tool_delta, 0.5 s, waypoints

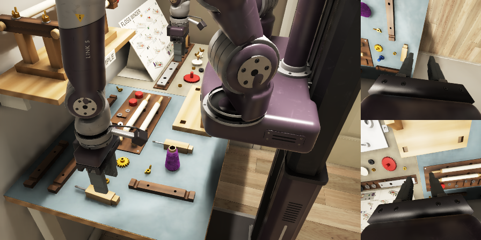R 3 500 1029, 1 100 0, -25 1 -97, 42. L -159 501 412, 0 100 0, -25 0 -97, 39. Base. Camera 700, 1 63 78, 100 -1 0

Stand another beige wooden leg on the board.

R501499500500500500500 L501499499500500500500 B528541500
